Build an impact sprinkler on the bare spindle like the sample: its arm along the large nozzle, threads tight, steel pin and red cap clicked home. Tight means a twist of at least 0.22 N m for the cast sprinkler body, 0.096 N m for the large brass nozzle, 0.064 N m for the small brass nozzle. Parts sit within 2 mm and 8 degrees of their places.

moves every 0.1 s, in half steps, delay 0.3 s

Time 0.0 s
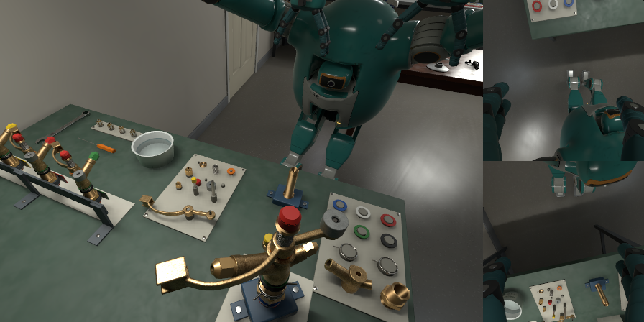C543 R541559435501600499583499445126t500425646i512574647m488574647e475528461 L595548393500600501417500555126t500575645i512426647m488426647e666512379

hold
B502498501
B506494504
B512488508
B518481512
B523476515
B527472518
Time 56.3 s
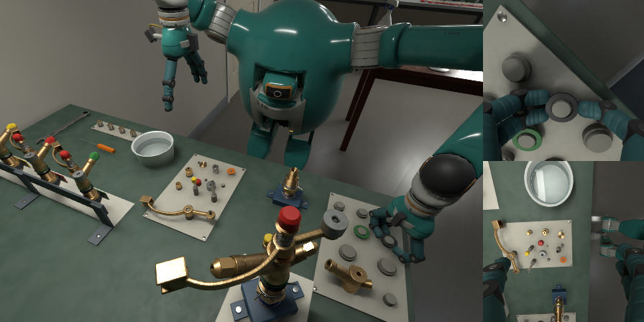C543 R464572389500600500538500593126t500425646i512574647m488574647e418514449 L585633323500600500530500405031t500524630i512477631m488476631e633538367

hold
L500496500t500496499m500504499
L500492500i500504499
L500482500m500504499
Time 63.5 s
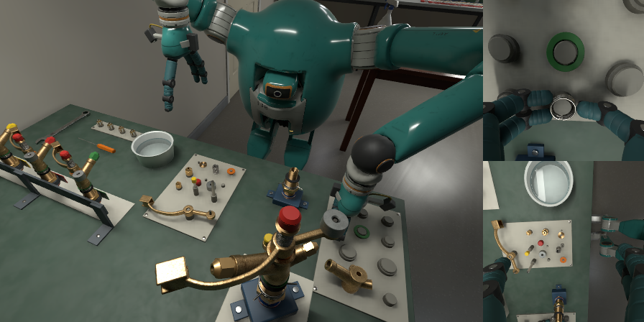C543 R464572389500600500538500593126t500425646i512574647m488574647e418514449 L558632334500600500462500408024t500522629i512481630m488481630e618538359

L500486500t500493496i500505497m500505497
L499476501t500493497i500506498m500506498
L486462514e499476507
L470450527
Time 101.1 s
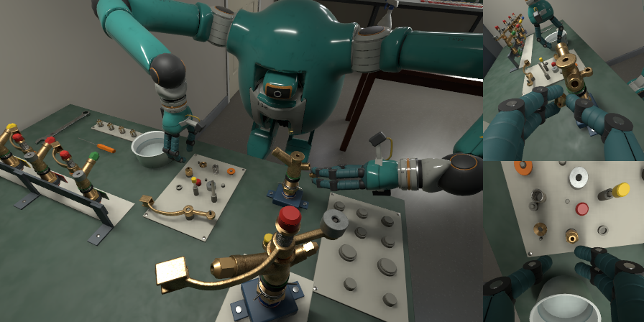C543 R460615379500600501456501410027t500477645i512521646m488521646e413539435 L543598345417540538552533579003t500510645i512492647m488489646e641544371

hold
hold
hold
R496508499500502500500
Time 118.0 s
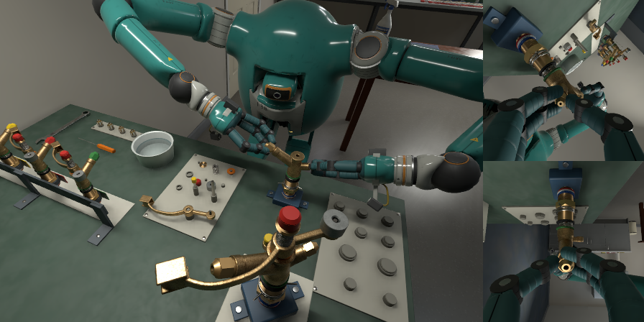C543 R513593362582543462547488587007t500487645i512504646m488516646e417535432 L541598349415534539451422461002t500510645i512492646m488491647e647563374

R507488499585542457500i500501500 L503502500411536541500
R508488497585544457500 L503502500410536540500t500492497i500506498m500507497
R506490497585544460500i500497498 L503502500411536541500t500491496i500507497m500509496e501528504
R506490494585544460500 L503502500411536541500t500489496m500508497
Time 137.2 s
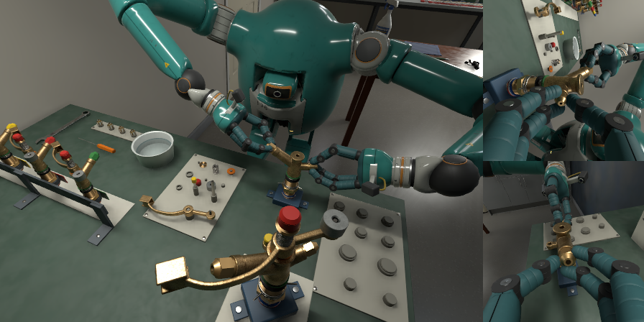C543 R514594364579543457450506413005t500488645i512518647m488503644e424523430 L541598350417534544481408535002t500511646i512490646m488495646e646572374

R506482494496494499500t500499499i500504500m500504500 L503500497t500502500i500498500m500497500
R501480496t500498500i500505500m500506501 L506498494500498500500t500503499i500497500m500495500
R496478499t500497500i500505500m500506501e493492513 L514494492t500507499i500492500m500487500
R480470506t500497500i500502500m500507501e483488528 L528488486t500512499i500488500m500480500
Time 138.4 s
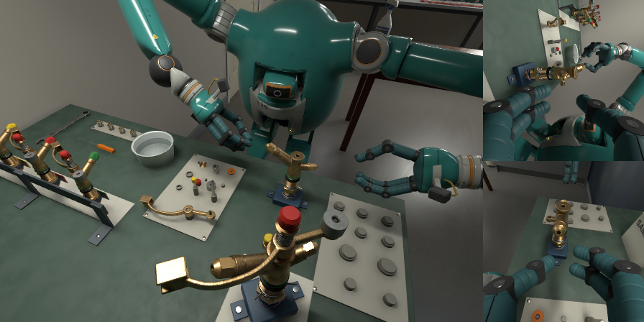C543 R496593364569566470483475405019t500481645i512519647m488516646e432508435 L567588339414534538475407526030t500524646i512477646m488477646e653560381

R436540485489428568500m500501500e535506462 L508496494
R442542484497424565500e523526455 L500502500
R446538483501424561500e513538453
R452532483506432551500e506542458
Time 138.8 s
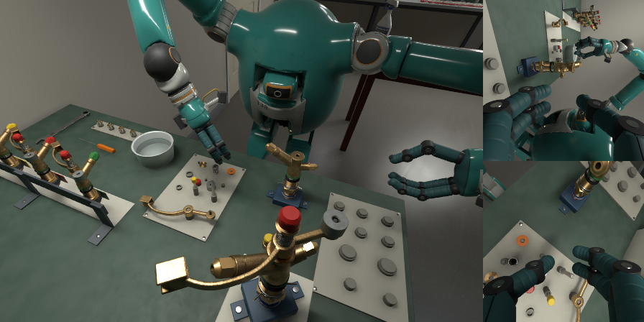C543 R483601362542589483537466413021t500480645i512519647m488518646e440504431 L575585335415534540473406522030t500524645i512477646m488477646e653559381

R460528489509446540500e508538463
R479516493506470523500e510520479
R494504497
R500498500
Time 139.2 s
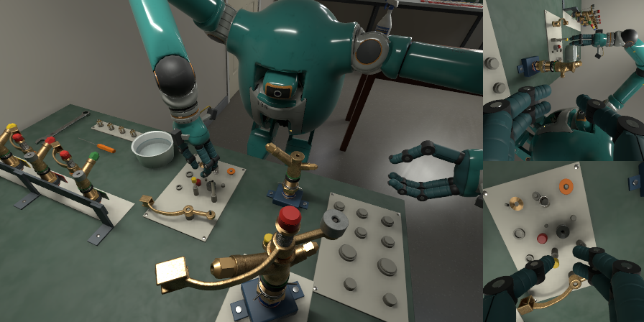C543 R472609359507600498584493446021t500480645i512519647m488519646e443512421 L575585335415534540473406522030t500524645i512477646m488477646e653559381

R499500501500500500500
hold
R500504500
R499522501
R496538501
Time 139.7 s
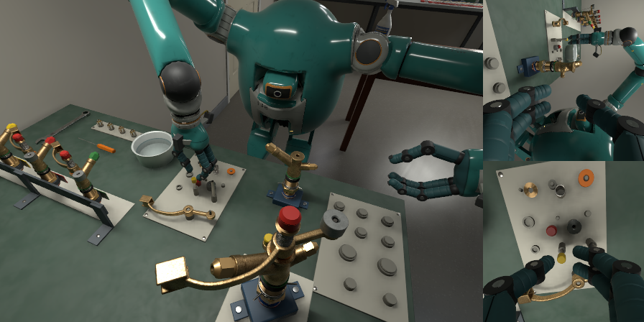C543 R470610358500600500589500454021t500480645i512519647m488519646e445514418 L574585335415534540473406522030t500524645i512477646m488477646e653559381

R497534500
R500516500
R500506500
hold
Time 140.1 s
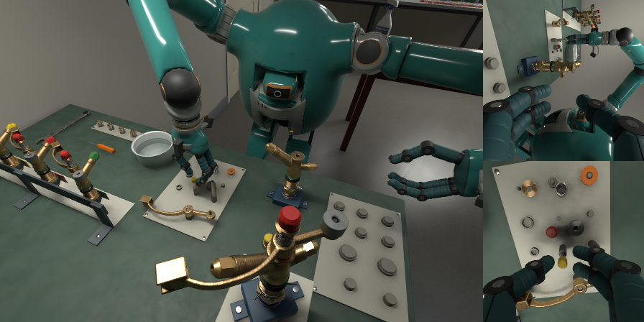C543 R469615358500600500589500454021t500480645i512519647m488519646e444517417 L575585335415534540473406522030t500524645i512477646m488477646e653559381

hold
hold
hold
hold
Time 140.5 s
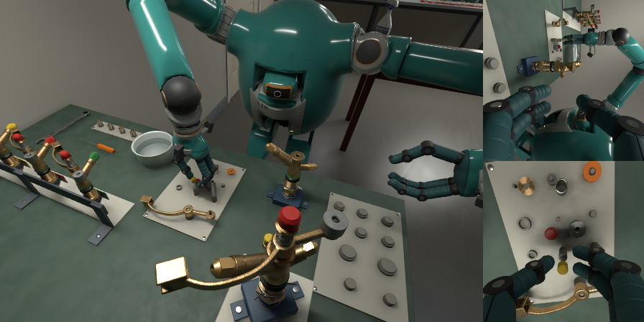C543 R469617358500600500589500454021t500480645i512519647m488519646e444518416 L574585335415534540473406522030t500524645i512477646m488477646e653559381

R500498500
hold
R500498500
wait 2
Rt500507501m500495501
hold
Rt500506500m500494500
Rm500493499
Rm500492499
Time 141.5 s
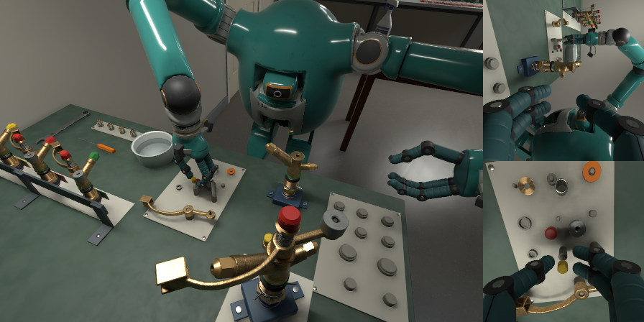C543 R469617358500600500589500454018t500483646i512519647m488517647e444517416 L574585335415534540473406522030t500524645i512477646m488477646e653559381

Rm500492498
Rt500502500m500491498
Rt500503499m500490496
Rt500505499m500490496
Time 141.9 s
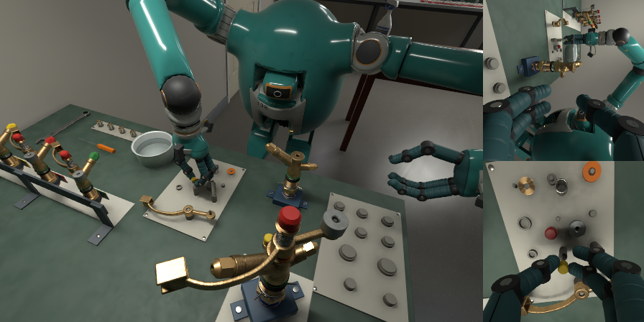C543 R469617358500600500589500454011t500487646i512519647m488511647e444517416 L574585335415534540473406522030t500524645i512477646m488477646e653559381

Rt500507498m500490496
Rt500508497
Rt500509496
Rt500502499m500496498
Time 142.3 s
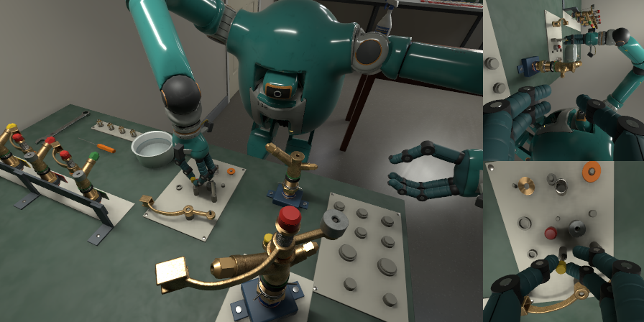C543 R469617358500600500589500454011t500486646i512519647m488509647e444517416 L575585335415534540473406522030t500524645i512477646m488477646e653559381

R500496500m500494496
R499488501t500502498m500491494
R500478500t500504498m500489494
R500468500t500506497m500487493
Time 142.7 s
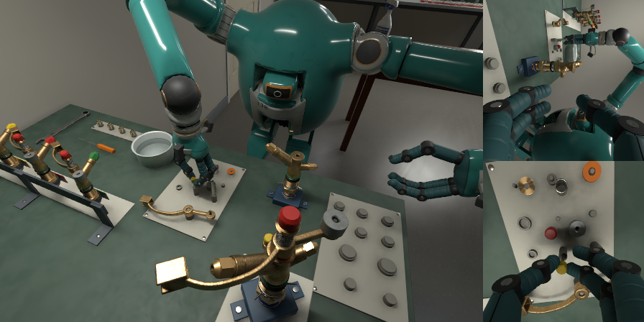C543 R469617358500600500589500454010t500487646i512519647m488509647e444517416 L574585335415534540473406522030t500524645i512477646m488477646e653559381

R500454500t500508497m500486493
R504444501e493482518
R527442507500496500500e494482517
R551442514500494500500e511476511
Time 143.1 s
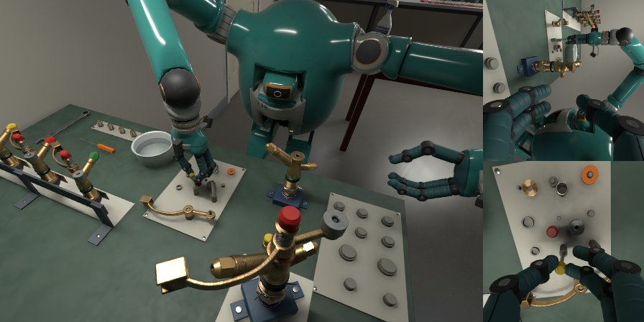C543 R469612358500600500589500454011t500485646i512519647m488508645e444515418 L574585335415534540473406522030t500524645i512477646m488477646e653559381

R572442521500494500500
R586448527500492500500
R595450527500490500500
R596454525500490500500
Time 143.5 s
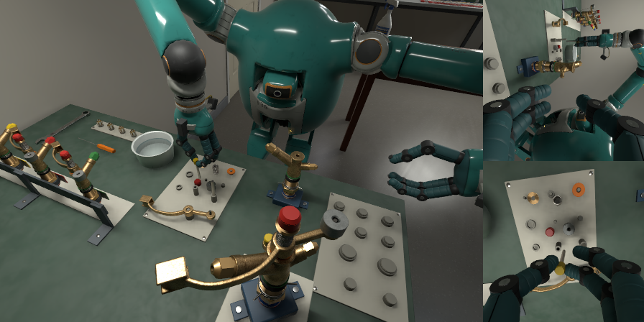C543 R477598360500600500590500456010t500486646i512519647m488507645e446509422 L574585335415534540473406522030t500524645i512477646m488477646e653559381

R599460523500490500500
R602464520500490500500
R602474508501490499500
R600482498501490499500
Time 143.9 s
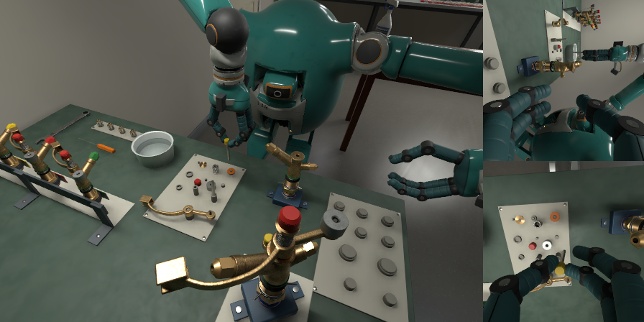C543 R495589366500600499592500462010t500486646i512519647m488507645e454503423 L574585335415534540473406522030t500524645i512477646m488477646e653559381

R595490484500490500500
R588494474500492500500
R575498470500492500500
R558500473500494500500
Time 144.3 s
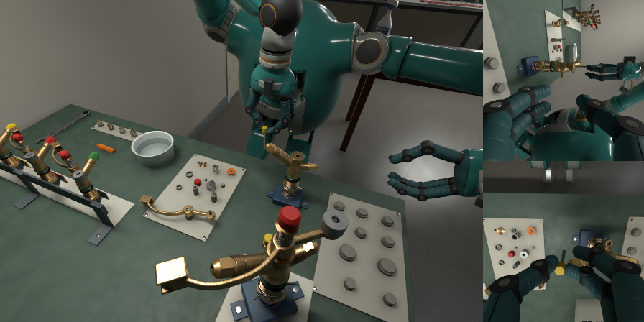C543 R520583368500600500595500470010t500486646i512519647m488507645e472502418 L574585335415534540473406522030t500524645i512477646m488477646e653559381

R531500483
R510500493
R500500500499500499500
hold
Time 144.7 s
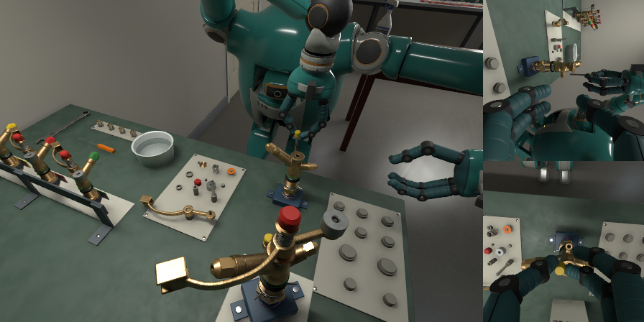C543 R533582363499600500597501474010t500486646i512519647m488507645e482506414 L575585335415534540473406522030t500524645i512477646m488477646e653559381

hold
R504510499507500507500
R508520500513500516500
R507524501510500513500
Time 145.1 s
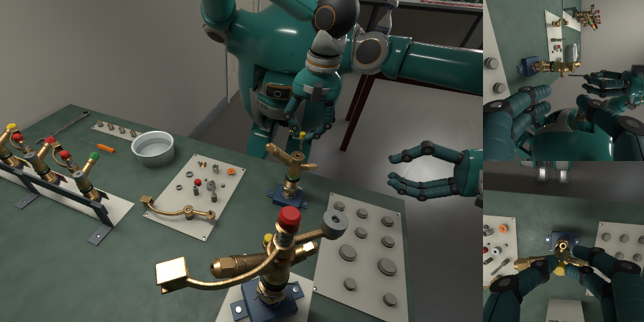C543 R535582362500600500597500474010t500486646i512519647m488507645e483506413 L574585335415534540473406522030t500524645i512477646m488477646e653559381

R503524500
R500536500
R499550501
R500552500
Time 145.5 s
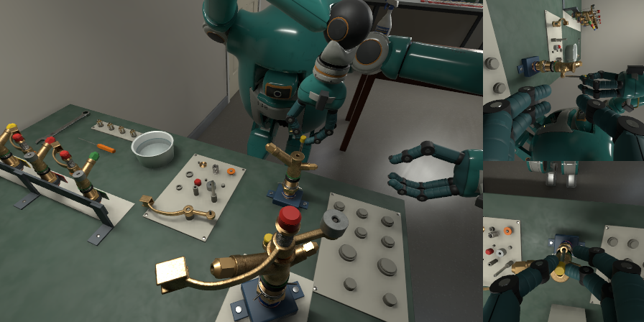C543 R536586362492600506596509475010t500486646i512519647m488507645e489510411 L575585335415534540473406521030t500524645i512477646m488477646e653559381

R500544500
R500526500
R500508500
R500500500
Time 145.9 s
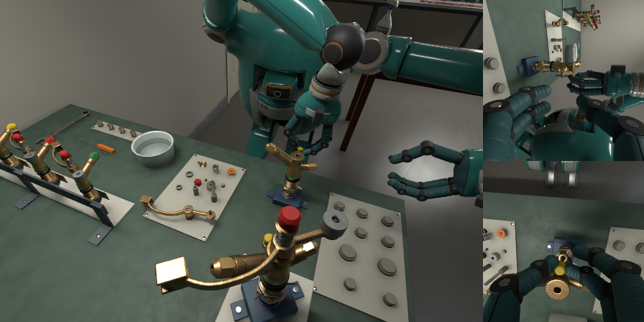C543 R536596362492600506596509475010t500486646i512519647m488507645e489515408 L574585335415534540473406522030t500524645i512477646m488477646e653559381

hold
Rt500502500m500499501
Rt500501500
R500498500t500499500i500501500m500500499
Rt500498500i500503500m500501499
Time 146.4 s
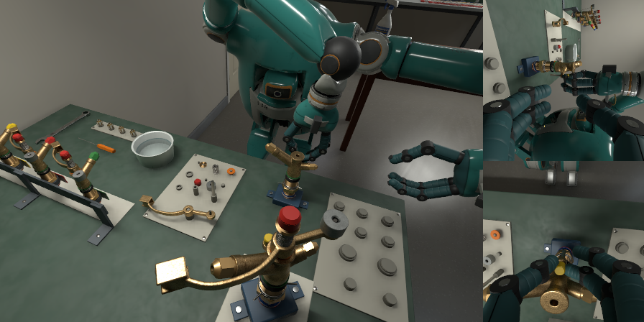C543 R536598362492600506596509475010t500486646i512519647m488507645e489515408 L574585335415534540473406522030t500524645i512477646m488477646e653559381

R500498500t500497500m500502499
R500496500t500498499i500501500
R500494500t500498500i500497500m500502500
R500488500t500499500m500505501
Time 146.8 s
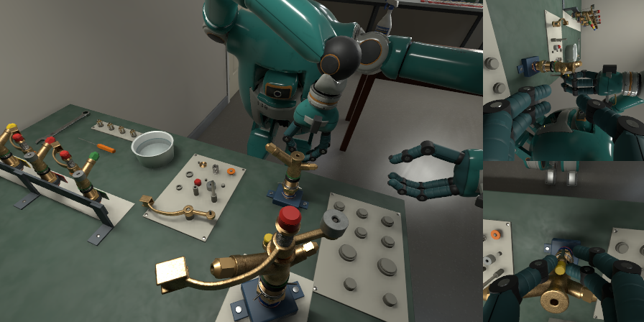C543 R536598362492600506596509475014t500484646i512520647m488509645e489515408 L574585335415534540473406522030t500524645i512477646m488477646e653559381

R499478501500498500500t500499500m500506501
R486460508500492500500m500506501
R470448516500486497500
R451448510499480496500
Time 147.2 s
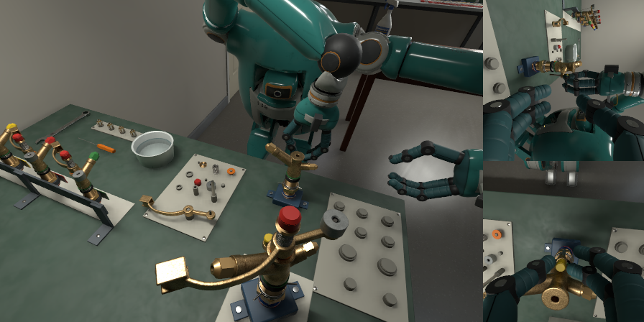C543 R536597362492600506596509475017t500481646i512519647m488512645e489514408 L574585335415534540473406522030t500524645i512477646m488477646e653559381

R432456500499476496500
R417472490501474496500
R407488483501472496500
R401508480499472496500
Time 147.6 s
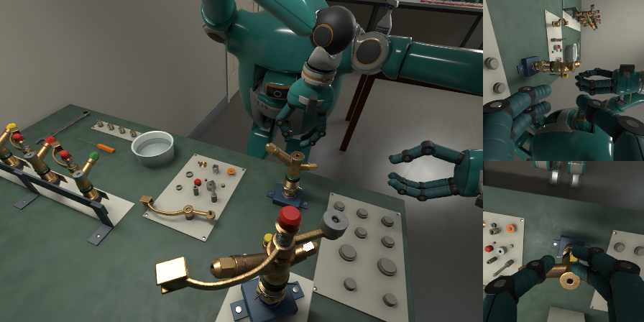C543 R530587364493600504598507484020t500481646i512518647m488517646e481508412 L575585335415534540473406522030t500524645i512477646m488477646e653559381

R401524477499472496500
R409546477499474496500
R415564477499474496500e443534497
R421574480497472497500
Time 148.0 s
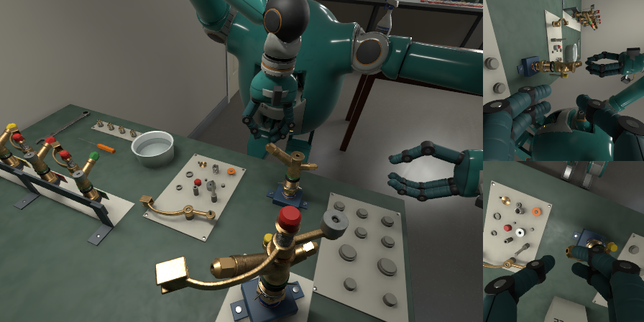C543 R507584360496600503600503507020t500481646i512518647m488517646e460509414 L574585335415534540473406522030t500524645i512477646m488477646e653559381

R426574480497472497500
R441564486497476497500
R455550489497482497500
R477526494499490499500
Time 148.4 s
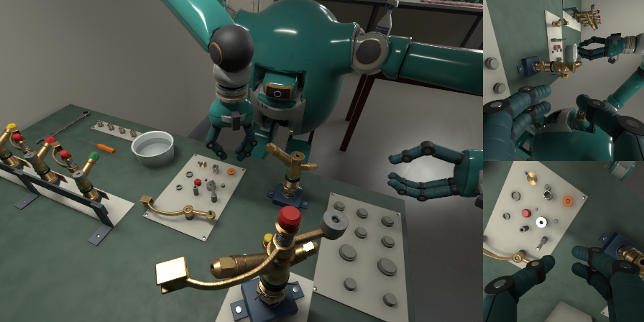C543 R491596356498600501597501525020t500481646i512518647m488517646e451515414 L574585335415534540473406521030t500524645i512477646m488477646e653559381

R494508497
hold
hold
R501524501
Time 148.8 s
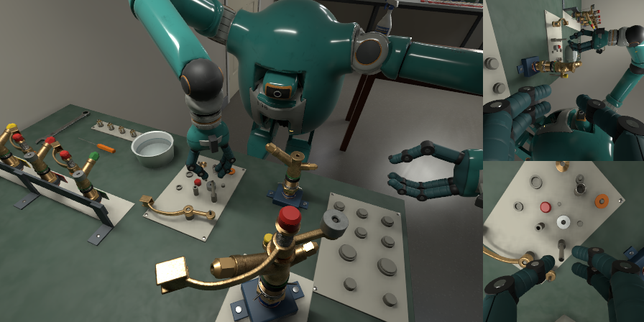C543 R481607353500600500592500538020t500481646i512518647m488517646e444522413 L574585335415534540473406522030t500524645i512477646m488477646e653559381

R500544503
R499538501
R500518500
hold
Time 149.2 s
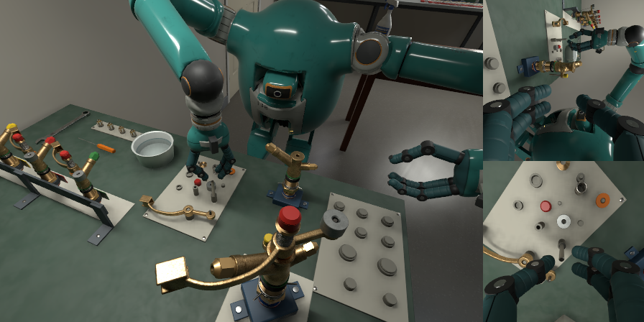C543 R481609353500600500592500538020t500481646i512518647m488517646e444523413 L574585335415534540473406522030t500524645i512477646m488477646e653559381

hold
hold
Rt500510500m500487498
hold
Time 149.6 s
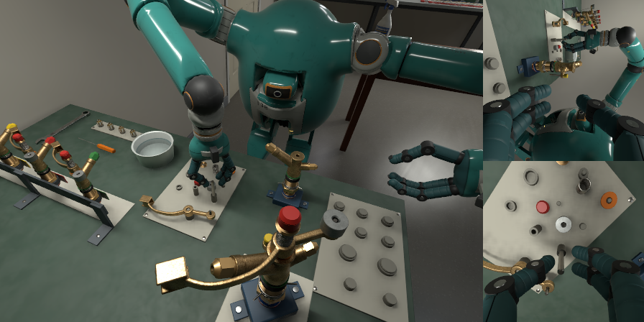C543 R481614354500600500592500538020t500481646i512518647m488517646e444526412 L574585335415534540473406522030t500524645i512477646m488477646e653559381

hold
hold
Rt500504499m500494498
Rt500506498m500492497
Rt500507497m500489496
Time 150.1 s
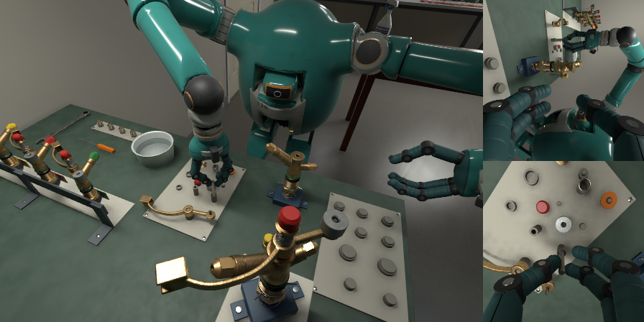C543 R481614354500600500592500538007t500489646i512518647m488507645e444526412 L574585335415534540473406522030t500524645i512477646m488477646e653559381

Rt500508497m500488495
Rt500509496m500487494
Rm500486493
hold
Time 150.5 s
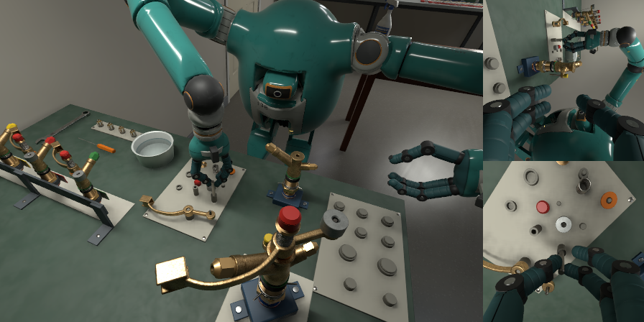C543 R481614354500600500592500538005t500490646i512518647m488506645e444526412 L574585335415534540473406522030t500524645i512477646m488477646e653559381

hold
R501490499
R501476499
R500456500
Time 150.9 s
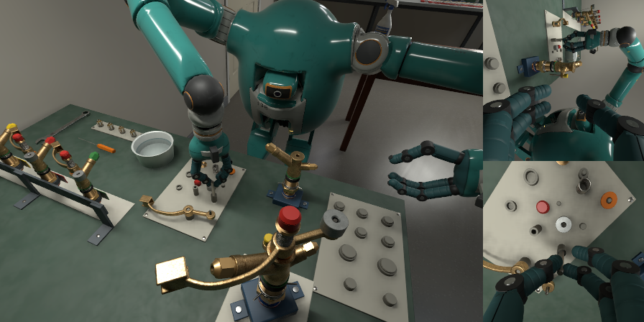C543 R481614354500600500592500538004t500490646i512518647m488505645e444526412 L574585335415534540473406522030t500524645i512477646m488477646e653559381

R503438500500498500500
R521430499500486500500
R544430499500472500500
R564432499500466500500
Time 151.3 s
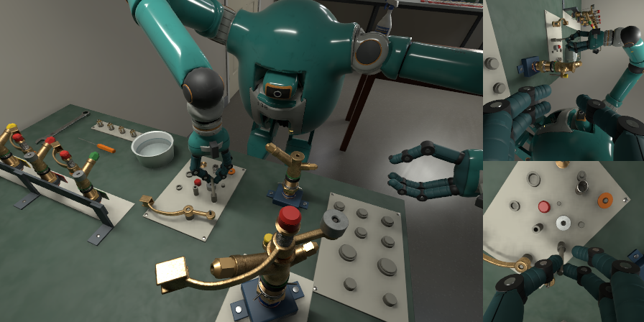C543 R481609354500600500592500538004t500490646i512518647m488505645e444523413 L574585335415534540473406522030t500524645i512477646m488477646e653559381

R574434500500464500500
R581436501500466500500
R586438501500466500500
R589442501500466500500e565480489
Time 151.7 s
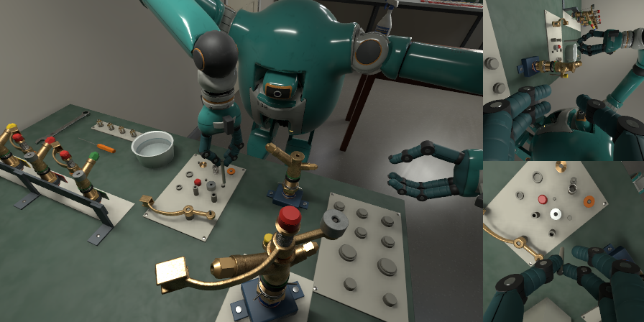C543 R490594353500600500585500553004t500490646i512518647m488505645e448518414 L574585335415534540473406522030t500524645i512477646m488477646e653559381

R591448503500466500500
R586458504500466500500
R581468504501466499500
R569482504501464499500
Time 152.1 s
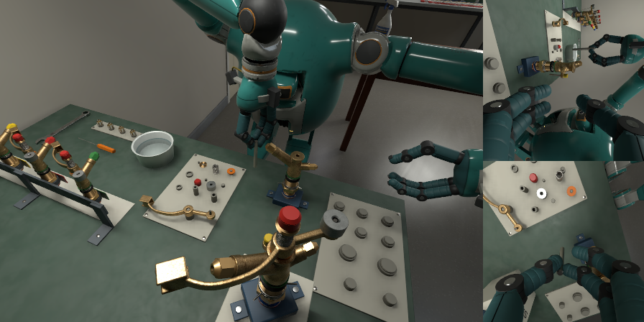C543 R511579354500600500565501576004t500490646i512518647m488505645e464513411 L574585335415534540473406522030t500524645i512477646m488477646e653559381

R557496506500468500500
R533502504499480499500
hold
hold
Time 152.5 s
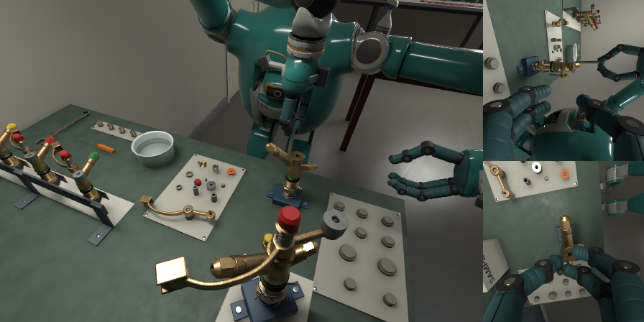C543 R526573355500600500546500589004t500490646i512518647m488505645e473513409 L574585335415534540473406522030t500524645i512477646m488477646e653559381

hold
hold
hold
R499500501497500503500
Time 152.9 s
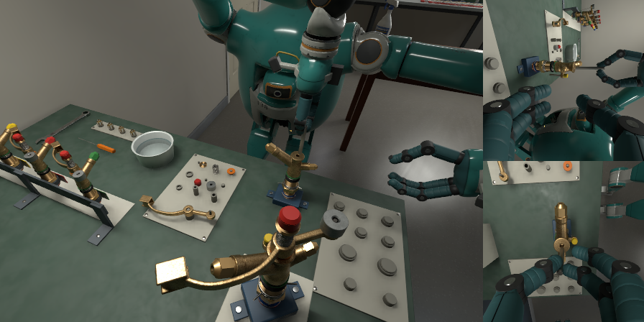C543 R530574356500600500538500592004t500490646i512518647m488505645e476514408 L574585335415534540473406522030t500524645i512477646m488477646e653559381

R497502503497500506500
R497506503
R501512501
R500516500
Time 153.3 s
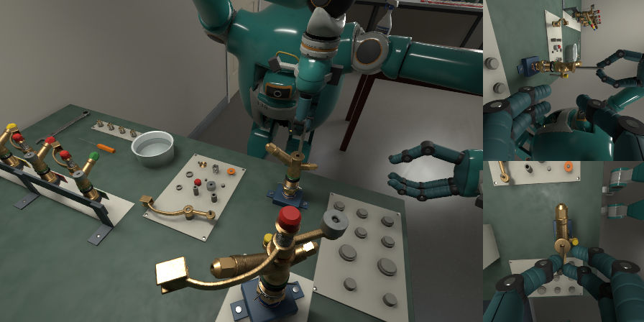C543 R529574356498600499538502592004t500490646i512518647m488505645e476513408 L574585335415534540473406522030t500524645i512477646m488477646e653559381

R500516500
hold
hold
R500504500
